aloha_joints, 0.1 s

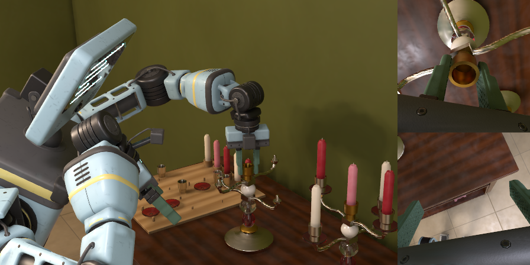R joints 124 46 -43 136 -87 110 -114, 401 -179 354, 54 20 -82, 34 -94 0, 110. L joints 142 35 -105 78 -73 91 135, 598 240 226, 1 0 -100, 100 7 1, 32. Torso joints 351. Base. Camera 493 -1256 928, -2 93 -37, 100 0 -4
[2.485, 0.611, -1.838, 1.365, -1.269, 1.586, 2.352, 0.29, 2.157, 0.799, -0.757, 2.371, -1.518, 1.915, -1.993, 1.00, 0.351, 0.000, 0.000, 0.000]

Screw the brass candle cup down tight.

[2.467, 0.616, -1.808, 1.364, -1.287, 1.600, 1.884, 0.20, 2.157, 0.800, -0.758, 2.371, -1.519, 1.914, -1.993, 1.00, 0.351, 0.000, 0.000, 0.000]
